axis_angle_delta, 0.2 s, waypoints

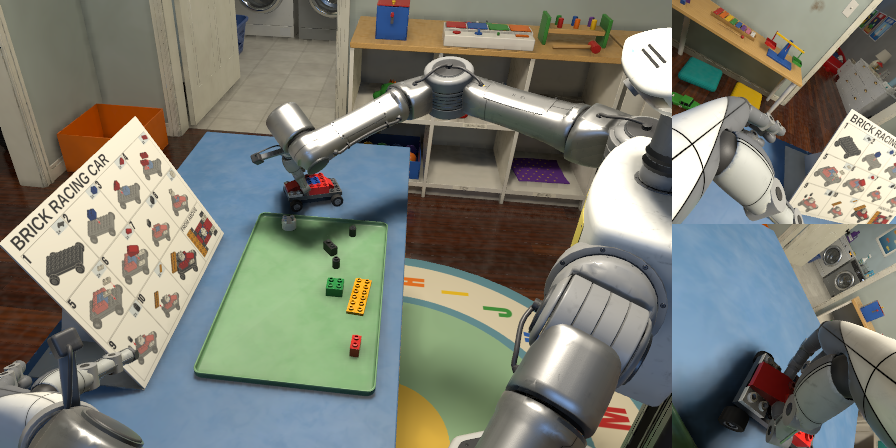R 742 -144 805, -20 -22 -95, 73 -69 0, 15, tips 16 29 122, 18 72 123, 7 48 68, -11 46 60. L 537 579 995, 47 -79 -40, -77 -59 26, 104, tips 9 10 133, 25 -112 135, 6 -113 135, -11 -113 131. Camera 88 778 1459, 43 -71 -56, -85 -53 2

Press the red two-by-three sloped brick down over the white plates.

right position: 0.0 -0.1 -0.1; rotation: -0.50 0.46 -0.73 0.1; gripper: 1.6; thumb: 0.0 0.0 0.0; index: 0.0 0.1 0.0; middle: 0.0 0.0 0.0; ring: 0.0 -0.1 0.0
left position: 0.0 0.0 0.0; rotation: 0.71 -0.70 -0.14 0.1
